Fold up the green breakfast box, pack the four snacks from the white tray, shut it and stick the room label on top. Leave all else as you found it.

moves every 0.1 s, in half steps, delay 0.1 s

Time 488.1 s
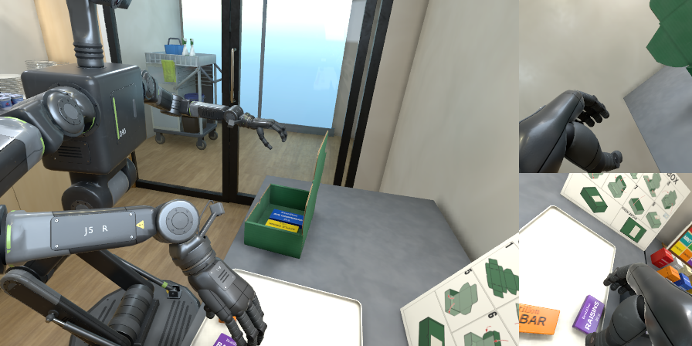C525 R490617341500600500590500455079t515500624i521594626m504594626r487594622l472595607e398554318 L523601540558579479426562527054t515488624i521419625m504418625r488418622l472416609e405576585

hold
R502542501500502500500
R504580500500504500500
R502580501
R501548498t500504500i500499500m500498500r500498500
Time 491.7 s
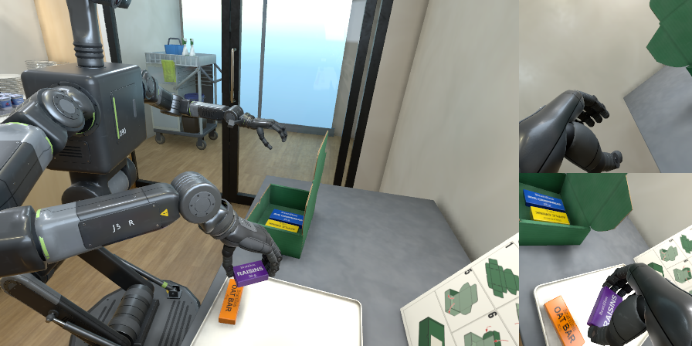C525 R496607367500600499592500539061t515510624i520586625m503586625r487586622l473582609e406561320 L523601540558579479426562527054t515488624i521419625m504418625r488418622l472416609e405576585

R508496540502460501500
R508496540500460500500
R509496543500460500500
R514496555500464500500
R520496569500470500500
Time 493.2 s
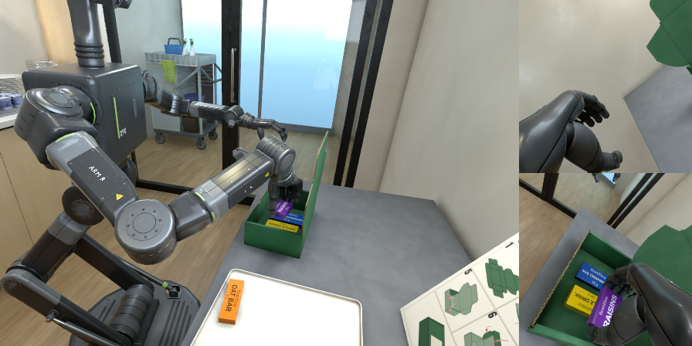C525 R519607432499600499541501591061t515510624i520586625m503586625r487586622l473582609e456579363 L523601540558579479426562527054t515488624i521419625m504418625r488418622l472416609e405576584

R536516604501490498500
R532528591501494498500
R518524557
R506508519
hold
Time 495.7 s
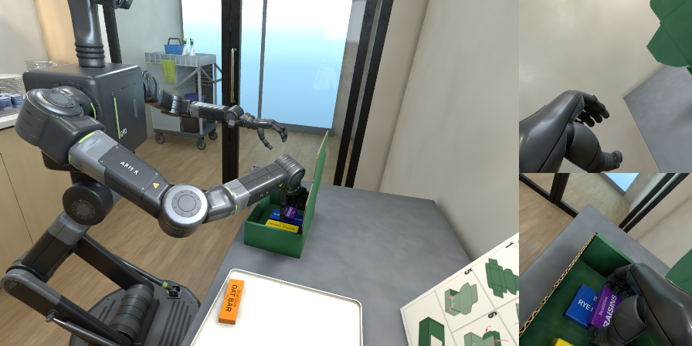C525 R527629453500600500534500594062t515509624i521585626m504586626r487586622l473582609e460585381 L523601540558579479426562527054t515488624i521419625m504418625r488418622l472416609e405577584

R498494499t499499500i500502500m500502500r500502500l500502500
R498492499t500499500i500502500m500502499r500503500l500503500
Rt500498500i500503500m500503500r500503500l500503500
R497470496t500493500i500507500m500506500r500507500l500508499
R497428496i500505500m500505500r500504500l500507499
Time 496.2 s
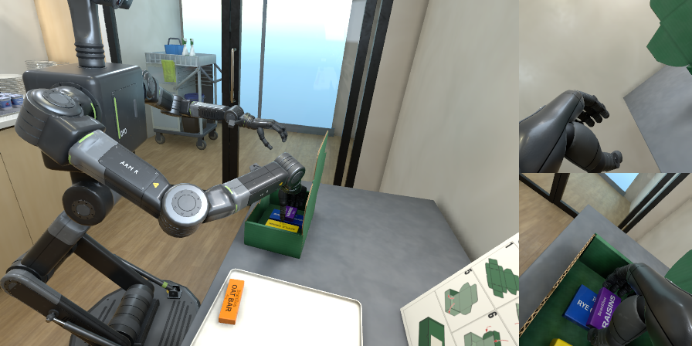C525 R526626453500600500534500594071t514504625i521591626m504591626r487591622l472588609e461584381 L523601540558579479426562527054t515488624i521419625m504418625r488418622l472416609e405577584

R493406483500502500500t501505500i500494500m500493500r500493500l500495500
R482422457500508500500t501511500i500490500m500488500r500489500l500494501
R472450424500512500500t501511500i500490500m500488500r500489500l500495500e481488425
R465468403500516500500t500503500i500497500m500495500r500495500l500497500
R461480394500518500500t500503500i500496500m500498500r500497500
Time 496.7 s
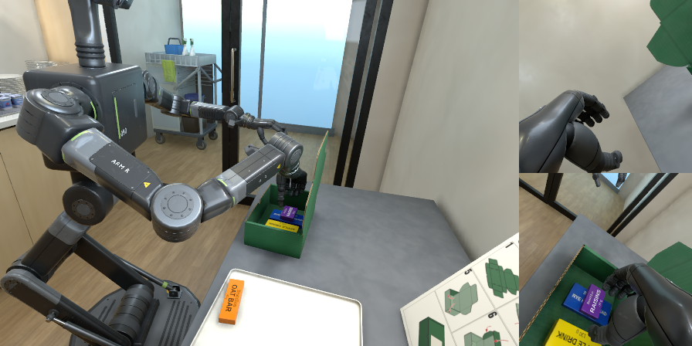C525 R523610442501600500540500592055t515512625i521582626m504581626r487582622l473584609e460580371 L523601540558579479426562527054t515488624i521419625m504418625r488418622l472416609e405576584

R457484392501518503500i500499500m500499500
R457482392501518503500t500509499i500495499m500496499
R459484393499520502500t500501500i500499500m500499500
R461488394500524500500m500501500
R462494395500532500500i500501500
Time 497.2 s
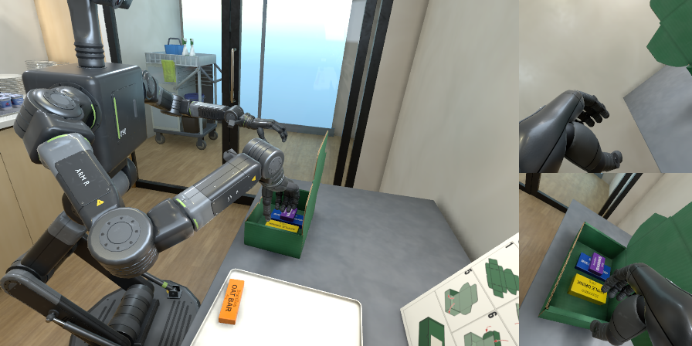C525 R511606412501600500557500582048t515516624i521580626m504578626r487580622l473582609e441579344 L523601540558579479426562527054t515488624i521419625m504418625r488418622l472416609e405576585

R463498397499538502500
R463500397499540502500
R463500397500540500500
R463502397500540500500
R466502413500540500500
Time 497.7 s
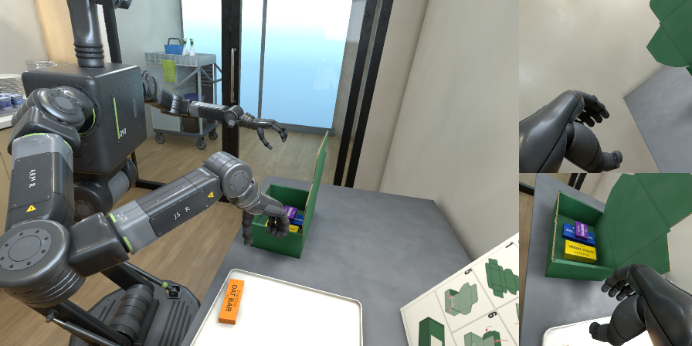C525 R502606389501600500580500560050t515514625i521580625m504579626r487580622l473582609e424574330 L523601540558579479426562527054t515488624i521419625m504418625r488418622l472416609e405576585

R474502441500538500500
R479502462500536500500
R483504468499536502500
R483504468499536502500
R483504468500536500500
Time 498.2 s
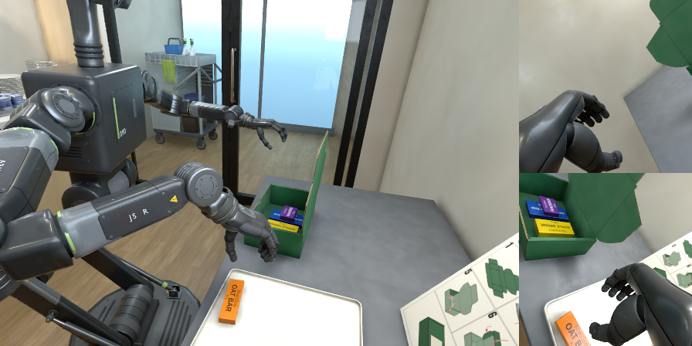C525 R495607374500600500596500527050t515514625i521580625m504579626r487580622l473582609e409565321 L523601540558579479426562527054t515488624i521419625m504418625r488418622l472416609e405576585

R481506467500536500500
R481506467500536500500
R481504467500536500500
R481504467500536500500
R484520474499530502500
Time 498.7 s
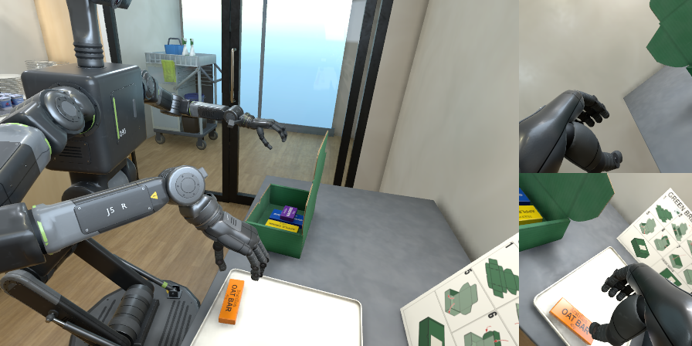C525 R490608366501600500600499494050t515514625i521580625m504579626r487580622l473582609e402560319 L523601540558579479426562527054t515488624i521419625m504418625r488418622l472416609e405576585

R490550484499520502500e496504500
R495556493
R497532496500502500500
hold
hold
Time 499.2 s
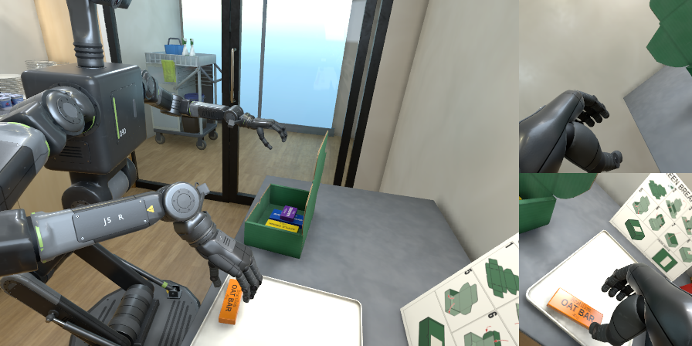C525 R489617364500600500599500485050t515514625i521580625m504579626r487580622l473582609e402560319 L523601540558579479426562527054t515488624i521419625m504418625r488418622l472416609e405576585

hold
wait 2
R504500502
hold
hold
R501498498
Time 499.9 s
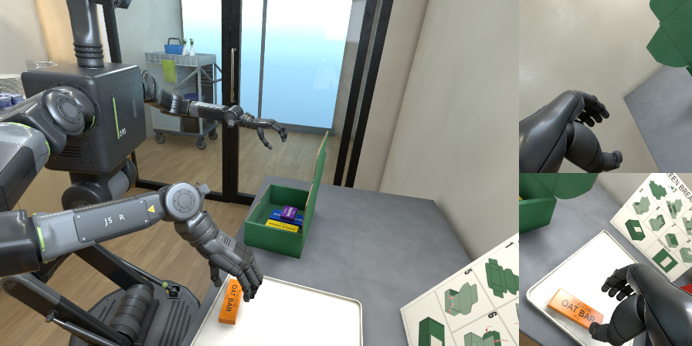C525 R489617364500600500599500486050t515514625i521580625m504579626r487580622l473582609e402561319 L523601540558579479426562527054t515488624i521419625m504418625r488418622l472416609e405576585

hold
R501506498
R501542498500502500500
R499578497
R498576499
R500550500t500503500i500497500m500497500r500497499l500498500
R500522500t500505500i500495500m500495500r500495499l500496500
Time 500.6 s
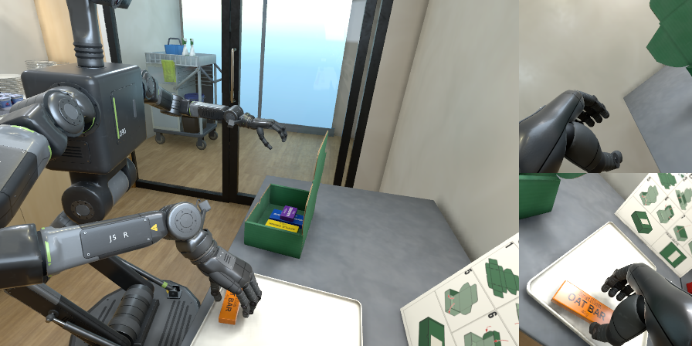C525 R489630363500600500599500485050t515515625i521579625m504579626r487580622l473582609e402567321 L523601540558579479426562527054t515488624i521419625m504418625r488418622l472416609e405576585

R500508500t500505500i500495500m500495500r500495500l500496500
Rt500505500i500495500m500495500r500495500l500496500
R500502500t500505500i500495500m500495500r500495500l500496500
Rt500504500i500495500m500495500r500495500l500496500
R500502500t500505500i500495500m500495500r500495500l500496500
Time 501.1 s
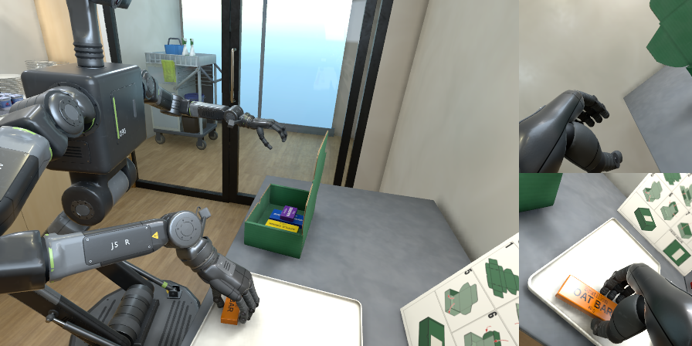C525 R489632363500600500599500485035t515521625i521571625m504571626r487572621l473575609e402568321 L523601540558579479426562527054t515488624i521419625m504418625r488418622l472416609e405576585

R500502500t500500499i500498500m500500499r501500500l500496500
Rt500509498i500497499m500498499r500499500l500493500
Rt501518496i500493498m500496499r500498500
Rt502523494i500490497m500494498r500497499
R500498500
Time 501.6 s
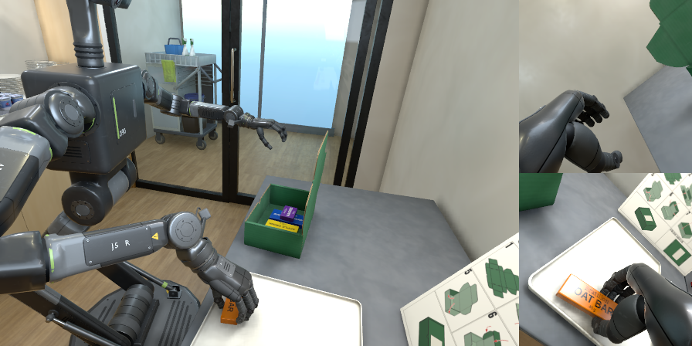C525 R489633363500600500599500485031t515523624i521569625m504570625r487570622l473567609e402568321 L523601540558579479426562527054t515488624i521419625m504418625r488418622l472416609e405576585

R501492498i499489497m500493498r500496499l500499500
R501464498r500497499
R503432499t500521494
R502406501 L500498500
R501398503500498500500
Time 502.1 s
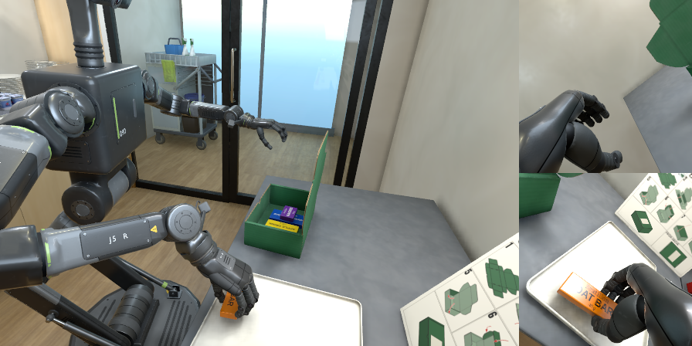C525 R489624363500600500599500485031t516524624i520570625m503569625r487569621l473566609e402563320 L523601540558579479426562527054t515488624i521419625m504418625r488418622l472416609e405576585

R503420506500488500500
R507452513502476501500
R511478517502468501500
R515488519500462500500
R514494521500460500500
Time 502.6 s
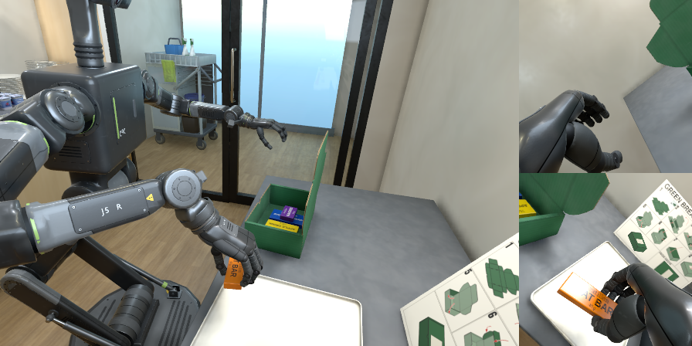C525 R491609366500600500600500502031t516524624i520570625m503569625r487569621l473566609e403559319 L523601540558579479426562527054t515488624i521419625m504418625r488418622l472416609e405576585

R514496521500462500500
R514494521501462498500
R514494521501460498500t499521494
R512494520500460500500
R511496522500462500500
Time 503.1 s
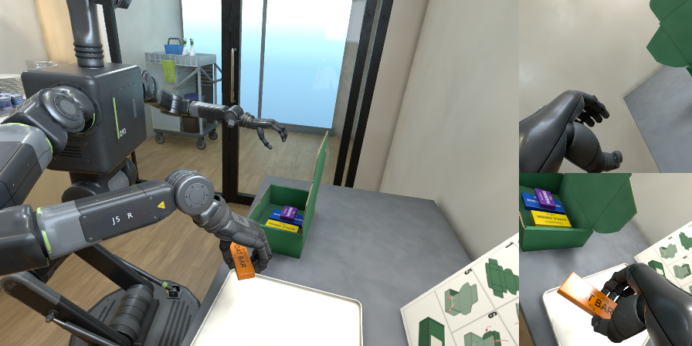C525 R494608372500600500593500537031t516524624i520570625m503570625r487569621l473566609e407562320 L523601540558579479426562527054t515488624i521419625m504418625r488418622l472416609e405576585

R511494522500462500500
R512494520500462500500
R514494521500460500500
R512496520500460500500
R514494521500462500500t498521494i501488497
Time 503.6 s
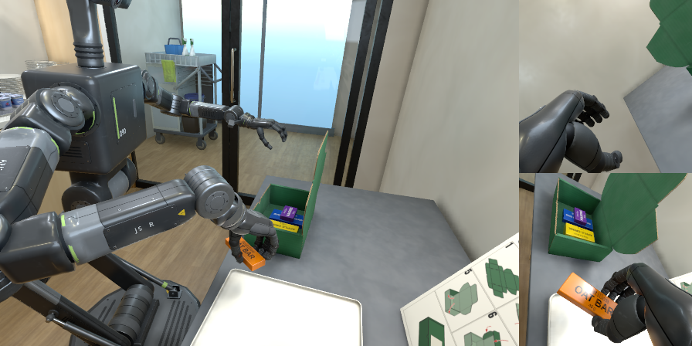C525 R497607376500600500577500564031t516524624i520570625m503570625r487569621l473566609e412566323 L523601540558579479426562527054t515488624i521419625m504418625r488418622l472416609e405576585

R516494526500464500500
R527496552500468500500
R537500580500476500500
R546500598500480500500
R547500601500482500500
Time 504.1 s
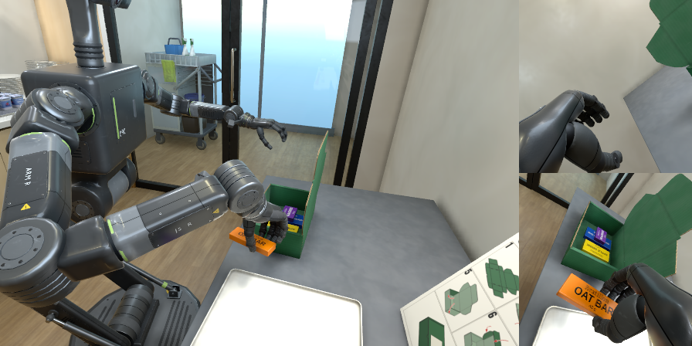C525 R503606388500600500555500584031t515524624i521569625m503570625r487570621l473566609e426573330 L523601540558579480426562527054t515488624i521419625m504418625r488418622l472416609e405576584

R547500601500482500500e584514568
R547500601500482500500
R547500601501482498500
R547504601501484498500
R541518598501488498500t500521494m501493498r501497500
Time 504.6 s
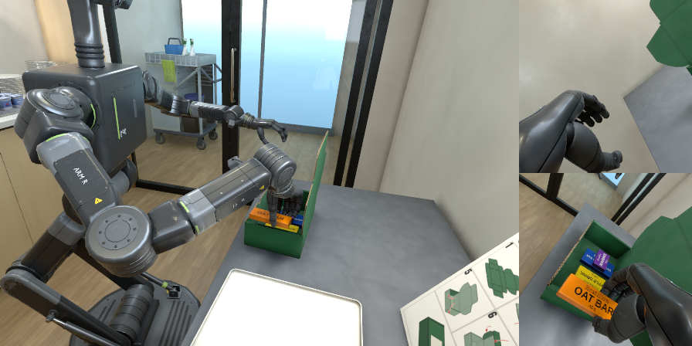C525 R517607417500600500539500592031t514524624i521569625m503570625r487570621l473566609e451578353 L523601540558579479426562527054t515488624i521419625m504418625r488418622l472416609e405576585

R533528589
R519522555
R506506519501500498500
hold
hold
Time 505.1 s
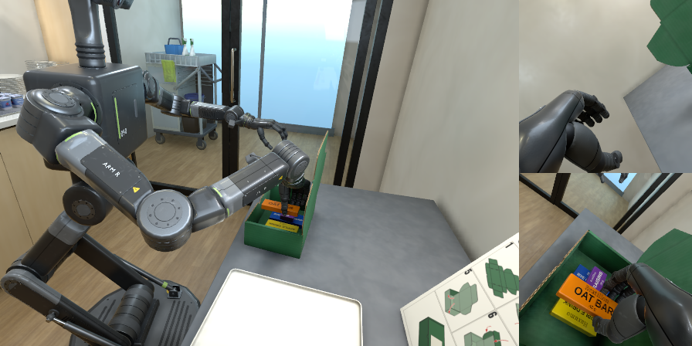C525 R524612432500600500535500594031t515524624i522569625m504570625r488571622l473566609e457579364 L523601540558579479426562527054t515488624i521419625m504418625r488418622l472416609e405576585

hold
Rt501520495r500496499
hold
R497498496
hold
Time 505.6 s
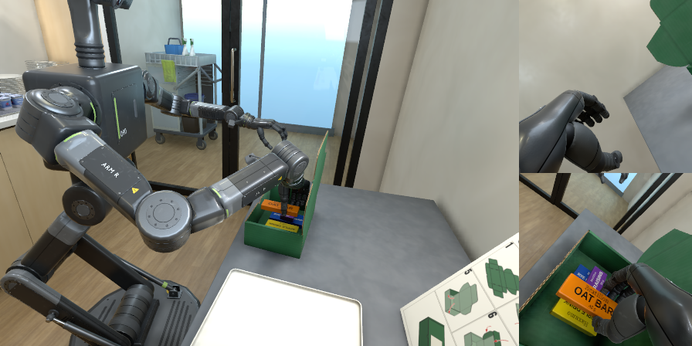C525 R523612432500600500535500594031t515524624i522569625m504570625r488570622l473566609e457579364 L523601540558579479426562527054t515488624i521419625m504418625r488418622l472416609e405576585

hold
hold
hold
R498536499
R496570498
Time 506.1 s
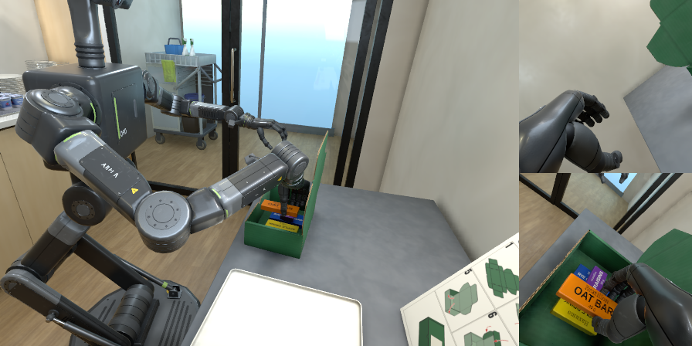C525 R524614432500600500535500594031t515524624i522569625m504570625r488570622l473566609e456580364 L523601540558579479426562527054t515488624i521419625m504418625r488418622l472416609e405576585

R496572498
R499546497
R498522499
Rt501516496i499492498m500495498r500497499
Rt500505499i500497499m500498499r500499500
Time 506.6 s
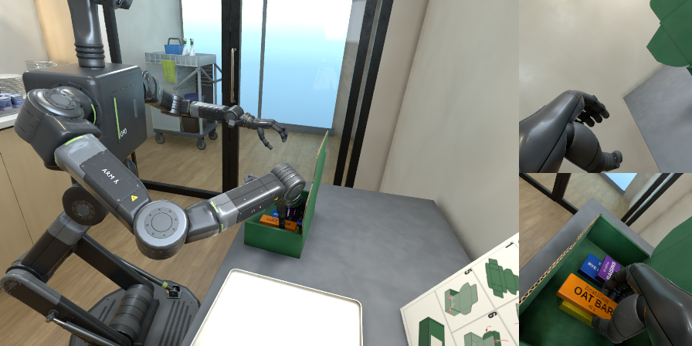C525 R523626432500600500535500594031t515523624i521569625m504570625r488570621l473566609e454585365 L523601540558579479426562527054t515488624i521419625m504418625r488418622l472416609e405576585

R499496497t500499500i500501500m500501500r500501500l500501500
R499494497m500502500r500502500l500502500
Rt500499500i500502500m500502500r500503500l500503500
R496494498t500498500i500502500m500502500r500503500l500503500
R496488498t500494500i500506500m500505500r500505500l500507500
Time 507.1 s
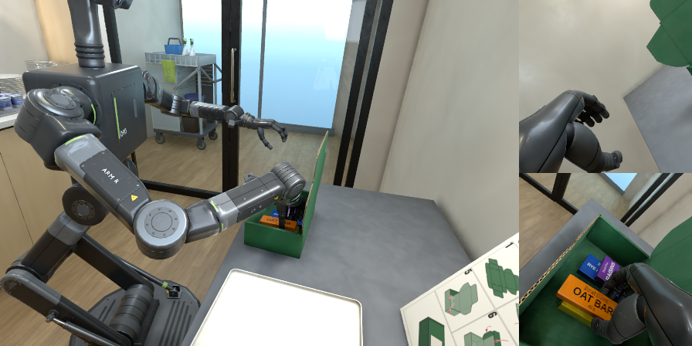C525 R523625432500600500535500594036t515521624i522572625m504572625r488572622l473568609e454585365 L523601540558579479426562527054t515488624i521419625m504418625r488418622l472416609e405576585

R499460497t500494500i500506500m500506500r500506500l500512500
R499430497t500499500i500502500m500502500r500502500l500507500
R496416495503504499500t500496500i500505500m500505500r500505500l500508500e509466482
R489426494505512498500t500491500i499510500m500510500r500510500l500511500
R484438492509518496500t500485500i499515500m500515500r500515500l500513498
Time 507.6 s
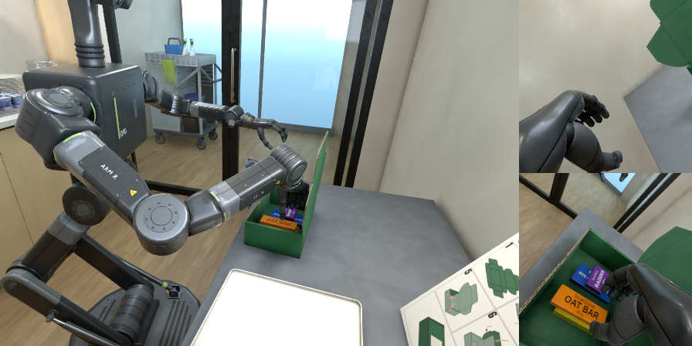C525 R523612431501600501537499593049t515515624i522579625m504579625r488580622l472582610e456581363 L523601540558579479426562527054t515488624i521419625m504418625r488418622l472416609e405576585

R479452489513524493500t500483500i500515500m500517500r500517500l500512496
R478456486514526494500t500484500i500515500m500517500r500513500l500511495
R480458487514526494500t500486498i500511500m500514500r500511500l500510496
R488470494509516496500r500507500
Ri500504499r500506500l499507496
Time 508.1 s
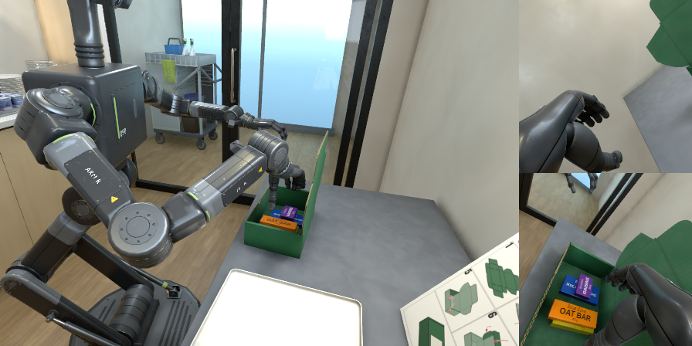C525 R518600429508599511555486583096t515491624i521603625m504605626r487602622l473599605e450580354 L523601540558579479426562527054t515488624i521419625m504418625r488418622l472416609e405576585

hold
hold
Rl500501500
hold
hold
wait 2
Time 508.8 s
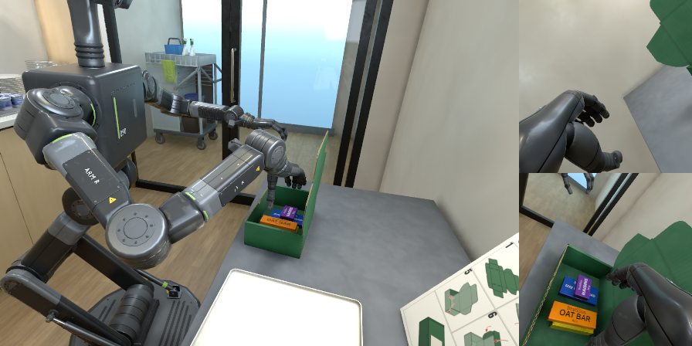C525 R518599429508599512555486582096t515488623i521606624m504606626r487607622l472604602e449580353 L523601540558579479426562527054t515488624i521419625m504418625r488418622l472416609e405576585

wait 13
B500501499
B501502497
R497498501500498500500 B501503495
R498500504 B501505493
R498500504500496500500 B502506491
R497498505500494500500 B503508488
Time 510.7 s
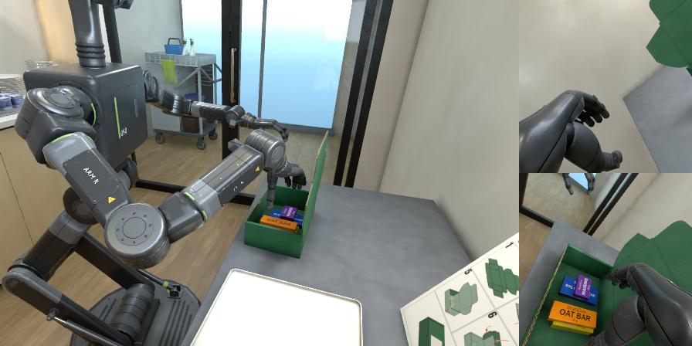C525 R518599429508599511556486582096t515488623i521606624m504606626r487607622l472604602e448580354 L525601539558579479427562529054t515488624i521419625m504418625r488418622l472416609e408576586

R499498506500494500500 B503509486
R499498506500494500500 B503510485
R495498509500494500500 B504511483
R495498509500492500500 B504512481
R497500510500492500500 B504513480
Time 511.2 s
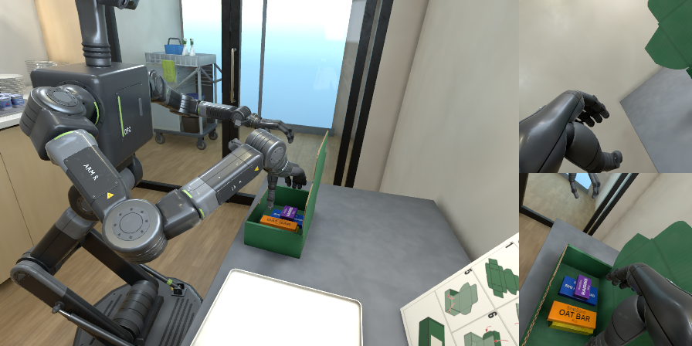C525 R518599429508599511556486582096t515488623i521606624m504606626r487607622l472604602e446580357 L530601537557579476428562532054t515488624i521419625m504418625r488418622l472416609e415576589

R497498510500492500500 B504514479
R495498509500492500500 B505515478
R497498510500490500500 B505515477
R496498512500490500500 B506516476
R497498510501490498500 B506516475
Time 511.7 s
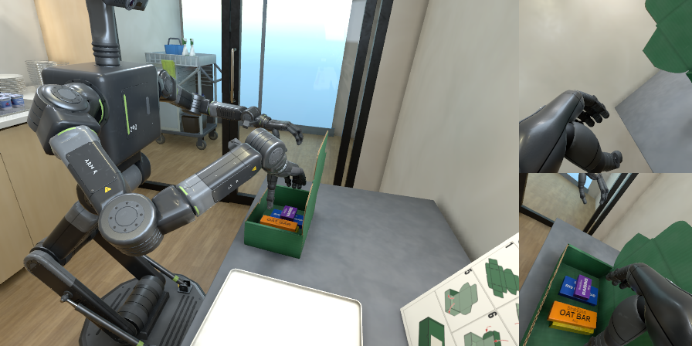C525 R518599430507599511555487582096t515488623i521606624m504606626r487607622l472604602e442580363 L540601533554579471431562538054t515488624i521419625m504418625r488418622l472416609e431576595

R494498511501490498500 B506517475
R496498512500490500500 B505517475
R494498511500490500500 B505517475
R496498512500490500500 B505516475
R494500511502490501500 B506516476
